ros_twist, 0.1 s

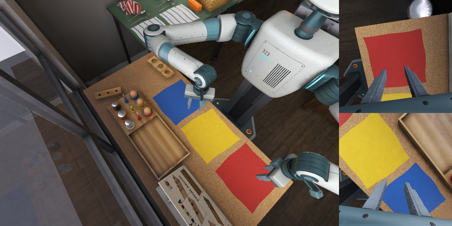R 454 -126 153, 0 0 -100, 63 -77 1, 50. L 440 311 143, 0 -1 -100, 100 -2 0, 50. Base. Camera 798 84 892, -27 -33 -91, -77 64 -1

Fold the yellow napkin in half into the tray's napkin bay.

right_twist: {linear: {x: -0.020, y: 0.030, z: -0.062}, angular: {x: -0.01, y: 0.01, z: 0.66}}
right_gripper: {position: 0.050}
left_twist: {linear: {x: 0.010, y: -0.152, z: -0.050}, angular: {x: 0.00, y: 0.04, z: -0.10}}
left_gripper: {position: 0.050}
cmd_vel: {linear: {x: 0.000, y: 0.000}, angular: {z: 0.00}}
